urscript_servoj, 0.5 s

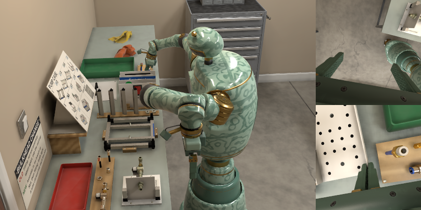R joints 105 87 -129 49 -67 62 -70, 363 -754 57, 34 0 -94, 3 -100 1, 2. L joints 121 11 63 99 13 134 10, 229 578 386, 0 0 -100, 0 -100 0, 110. Torso joints 312. Base. Camera 361 1513 1187, -3 -85 -52, -100 5 -3
servoj([1.8344, 1.5118, -2.2557, 0.8516, -1.1738, 1.0867, -1.2240]) # right
rq_move(250) # right
servoj([2.1182, 0.1983, 1.1063, 1.7307, 0.2243, 2.3453, 0.1780]) # left
rq_move(0) # left
set_torso([0.312])
set_base([0.000, 0.000, 0.0000])

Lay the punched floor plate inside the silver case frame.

servoj([2.0819, 1.6446, -1.8597, 0.9971, -1.8972, 1.6096, -1.1753]) # right
rq_move(254) # right
servoj([2.1180, 0.1994, 1.1070, 1.7300, 0.2248, 2.3454, 0.1779]) # left
set_base([0.000, 0.000, 0.0003])
